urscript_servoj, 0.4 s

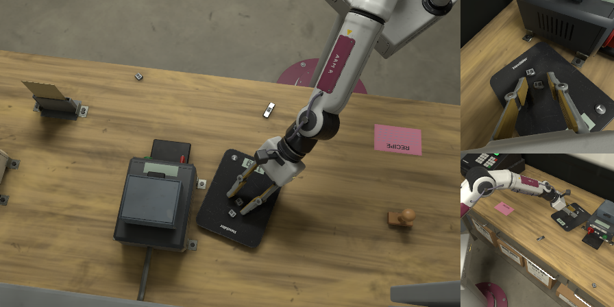R joints -27 54 71 -56 23 -107, 785 286 902, 71 0 -71, 0 -100 0, 42. Camera 966 442 1902, -22 -25 -94, -79 61 2
servoj([-0.4663, 0.9358, 1.2446, -0.9736, 0.3960, -1.8675])
rq_move(180)

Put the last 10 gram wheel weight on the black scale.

servoj([-0.4483, 0.8795, 1.3193, -1.0286, 0.3558, -1.8269])
